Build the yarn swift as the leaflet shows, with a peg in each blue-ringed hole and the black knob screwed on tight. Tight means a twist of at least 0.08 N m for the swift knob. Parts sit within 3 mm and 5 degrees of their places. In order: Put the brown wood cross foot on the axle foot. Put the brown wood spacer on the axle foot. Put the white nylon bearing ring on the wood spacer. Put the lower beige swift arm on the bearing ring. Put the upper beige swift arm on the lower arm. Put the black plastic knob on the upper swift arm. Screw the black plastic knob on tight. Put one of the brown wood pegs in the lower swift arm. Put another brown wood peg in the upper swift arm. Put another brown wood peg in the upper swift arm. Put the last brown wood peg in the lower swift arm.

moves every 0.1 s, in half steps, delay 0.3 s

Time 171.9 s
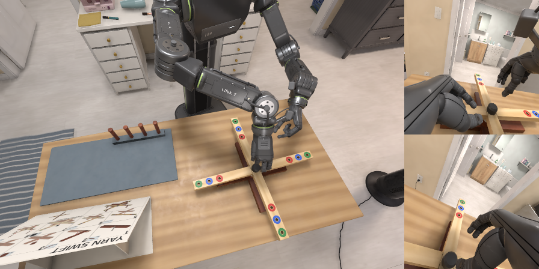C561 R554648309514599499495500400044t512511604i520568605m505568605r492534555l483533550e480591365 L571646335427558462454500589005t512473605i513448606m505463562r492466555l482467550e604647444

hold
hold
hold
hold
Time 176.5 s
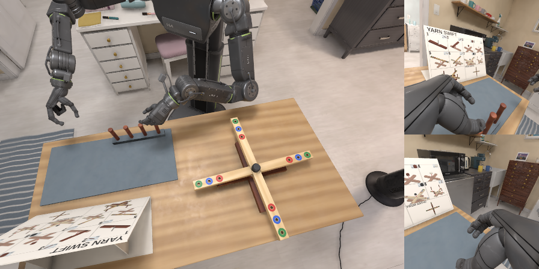C561 R376649351536580451419500441044t512511604i520568605m505568605r492534555l483533550e370600459 L450649353420558516519500598018t513482605i513439606m505463562r492466555l482467550e550656395

R485504518477498481500 L519564511500490500500
L504540508
L499522504
hold
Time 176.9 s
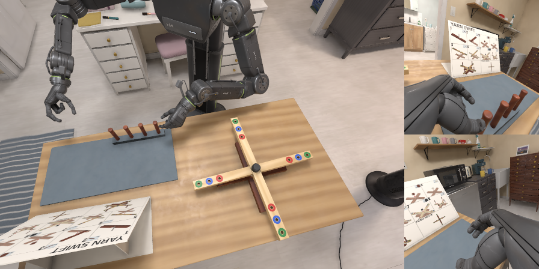C561 R372649355548562438421500439044t512511604i520568605m505568605r492534555l483533550e367605469 L462662356419558507509500600018t513482605i513439606m505463562r492466555l482467550e565659408

hold
hold
hold
hold
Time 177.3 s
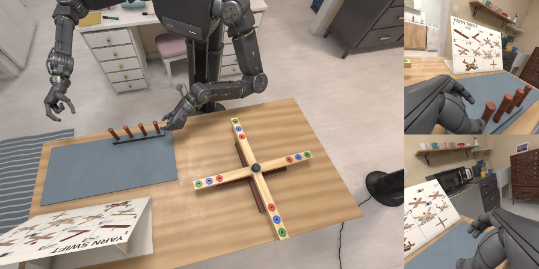C561 R372649356550558436421500439044t512511604i520568605m505568605r492534555l483533550e366607472 L462666356419558506507500600018t513482605i513439606m505463562r492466555l482467550e564661411

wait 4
L491508501
L482518502
L471524502
L469526504
L469522504
L475518504
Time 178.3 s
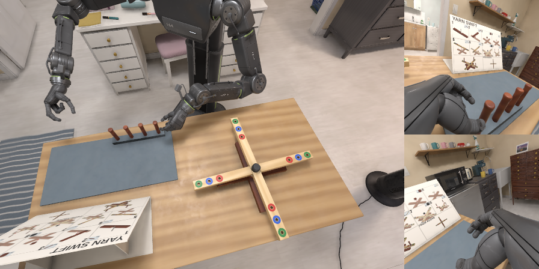C561 R372649356550558436421500439044t512511604i520568605m505568605r492534555l483533550e366607472 L461667356419558506507500600018t513482605i513439606m505463562r492466555l482467550e563662412

L484512503
hold
hold
hold
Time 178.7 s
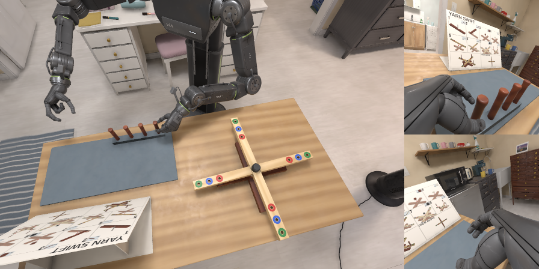C561 R372649356550558436421500439044t512511604i520568605m505568605r492534555l483533550e366607472 L456671357419558506507500600018t513482605i513439606m505463562r492466555l482467550e558664413

hold
L501498503
Lt500496500i500503500
Lt500494500i500509500
Lt500494500i500507500
Lt500495500i500506500
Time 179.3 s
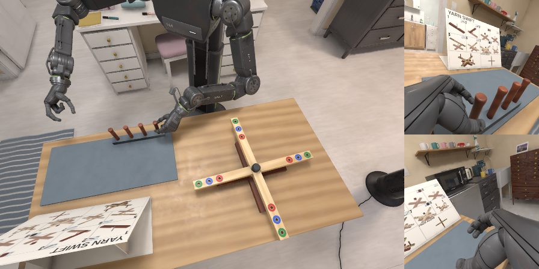C561 R372649356550558436421500439044t512511604i520568605m505568605r492534555l483533550e366607472 L455672357419558506507500600018t513482605i513439606m505463562r492466555l482467550e557665413

Lt500495500i500504500
Lt500497499i500504499
Lt500492497i501509497m500500499r500500499l500500499
Lt501488496i502513495m500500497r500500497l501500498
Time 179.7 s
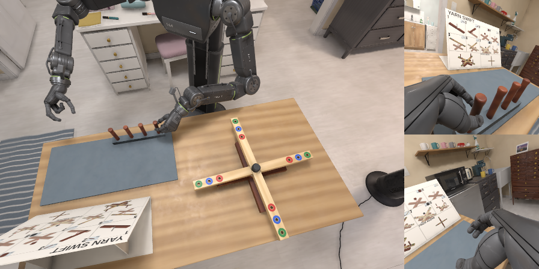C561 R372649356550558436421500439044t512511604i520568605m505568605r492534555l483533550e366607472 L455671357419558506507500600007t513475605i513447606m505463562r492466555l482467550e557665413

Lt501486496i502513496
L502490501m500500497l501500498
L502482501i502512496m500500497r500500498l500500498
L502468501i502513495r500500498
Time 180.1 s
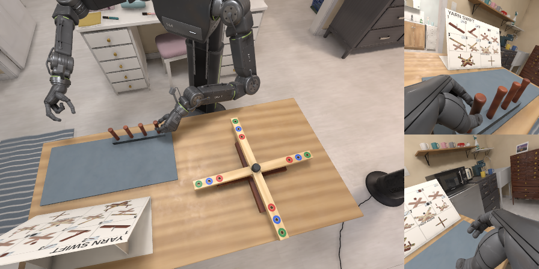C561 R372649356550558436421500439044t512511604i520568605m505568605r492534555l483533550e366607472 L455671357419558506507500600004t513473604i513450605m505463560r492466553l482467548e557665413

L501460503m500500497r500500498l500500498
L501456503
L501460503t502487496m500500498r500500498l500499498
L504472501m500500498
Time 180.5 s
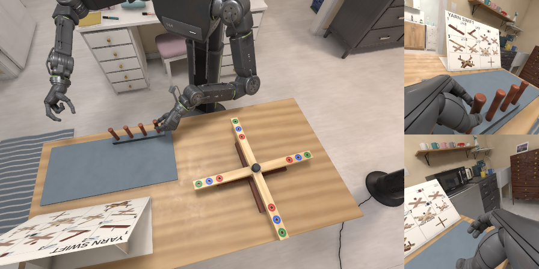C561 R372649356550558436421500439044t512511604i520568605m505568605r492534555l483533550e366607472 L455669357419558506507500600004t512473604i513450605m505463557r492466551l482467546e557665412

hold
L502492501m500500498r500499499l500499499
hold
hold
